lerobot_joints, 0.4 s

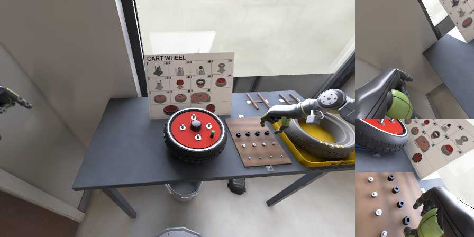R joints 69 77 -75 83 110 -54 -43, 488 -435 50, -1 0 -100, 77 64 0, 26, tips 15 18 124, 15 75 125, 6 44 74, -10 40 66, -21 39 59. L joints 109 90 -81 116 -94 82 -154, 401 410 252, 0 0 -100, -100 0 0, 72, tips 15 12 123, 15 -105 124, 6 -44 74, -10 -40 66, -21 -39 59. Torso joints 353. Base. Head -4 45. Camera 102 -6 524, 71 -5 -71, -7 -100 0
{"right_j1.pos": 68.6, "right_j2.pos": 76.8, "right_j3.pos": -75.4, "right_j4.pos": 83.0, "right_j5.pos": 110.5, "right_j6.pos": -54.0, "right_j7.pos": -42.8, "right_grip.pos": 27, "right_thumb_x.pos": 15.4, "right_thumb_y.pos": 18.1, "right_thumb_z.pos": 124.4, "right_index_x.pos": 15.4, "right_index_y.pos": 75.3, "right_index_z.pos": 125.1, "right_middle_x.pos": 6.1, "right_middle_y.pos": 43.6, "right_middle_z.pos": 74.1, "right_ring_x.pos": -10.0, "right_ring_y.pos": 40.1, "right_ring_z.pos": 66.1, "right_little_x.pos": -20.9, "right_little_y.pos": 39.1, "right_little_z.pos": 59.5, "left_j1.pos": 108.8, "left_j2.pos": 90.1, "left_j3.pos": -80.7, "left_j4.pos": 116.2, "left_j5.pos": -93.8, "left_j6.pos": 82.2, "left_j7.pos": -153.5, "left_grip.pos": 75, "left_thumb_x.pos": 15.5, "left_thumb_y.pos": 12.1, "left_thumb_z.pos": 122.8, "left_index_x.pos": 15.2, "left_index_y.pos": -105.4, "left_index_z.pos": 123.8, "left_middle_x.pos": 6.1, "left_middle_y.pos": -43.7, "left_middle_z.pos": 74.2, "left_ring_x.pos": -10.0, "left_ring_y.pos": -40.4, "left_ring_z.pos": 66.3, "left_little_x.pos": -21.3, "left_little_y.pos": -39.3, "left_little_z.pos": 59.5, "t1.pos": 352.6, "forward.pos": 0.0, "left.pos": 0.0, "turn_left.pos": 0.0, "pan.pos": -4.0, "tilt.pos": 45.0}

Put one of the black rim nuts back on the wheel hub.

{"right_j1.pos": 66.7, "right_j2.pos": 76.0, "right_j3.pos": -75.4, "right_j4.pos": 81.2, "right_j5.pos": 112.4, "right_j6.pos": -53.1, "right_j7.pos": -47.3, "right_grip.pos": 18, "right_thumb_x.pos": 15.4, "right_thumb_y.pos": 24.7, "right_thumb_z.pos": 124.4, "right_index_x.pos": 15.4, "right_index_y.pos": 69.8, "right_index_z.pos": 125.1, "right_middle_x.pos": 6.0, "right_middle_y.pos": 43.7, "right_middle_z.pos": 74.1, "right_ring_x.pos": -10.0, "right_ring_y.pos": 40.2, "right_ring_z.pos": 66.1, "right_little_x.pos": -20.6, "right_little_y.pos": 39.1, "right_little_z.pos": 59.6, "left_j1.pos": 108.8, "left_j2.pos": 90.1, "left_j3.pos": -80.7, "left_j4.pos": 116.2, "left_j5.pos": -93.8, "left_j6.pos": 82.2, "left_j7.pos": -153.5, "left_grip.pos": 74, "left_thumb_x.pos": 15.6, "left_thumb_y.pos": 12.1, "left_thumb_z.pos": 122.8, "left_index_x.pos": 14.7, "left_index_y.pos": -105.3, "left_index_z.pos": 124.0, "left_middle_x.pos": 6.1, "left_middle_y.pos": -43.4, "left_middle_z.pos": 74.4, "left_ring_x.pos": -10.1, "left_ring_y.pos": -40.6, "left_ring_z.pos": 66.4, "left_little_x.pos": -21.1, "left_little_y.pos": -39.3, "left_little_z.pos": 59.3, "t1.pos": 352.6, "forward.pos": 0.0, "left.pos": 0.0, "turn_left.pos": 0.0, "pan.pos": -4.0, "tilt.pos": 45.0}
